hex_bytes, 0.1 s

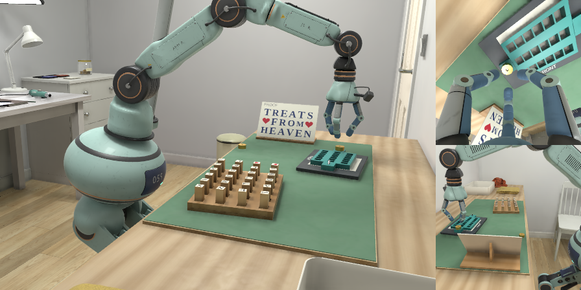R 366 255 1210, 1 100 -1, -100 1 -3, 36, tips 0 -26 146, 22 13 147, -22 13 147. Base. Camera 345, 1 24 97, 100 -3 0

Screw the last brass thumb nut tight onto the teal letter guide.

7AD8A47D68057FD676BEE800800800800800800800800800800800800
